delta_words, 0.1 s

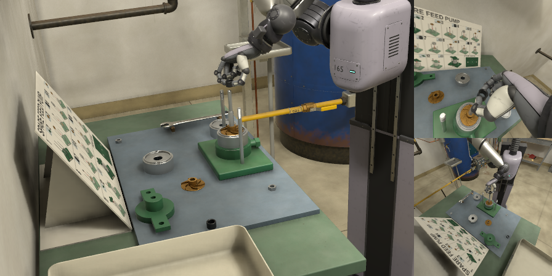R 17 446 1286, -27 88 -40, -82 0 57, 8, tips 15 25 90, 15 52 92, 5 38 53, -8 36 47. Base. Camera 658, -3 41 91, 100 8 0

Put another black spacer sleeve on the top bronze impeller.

R left 1 down 14 near 2 tipnear 2 close 8t500507497i501493496m500500500r500500500 B500500500
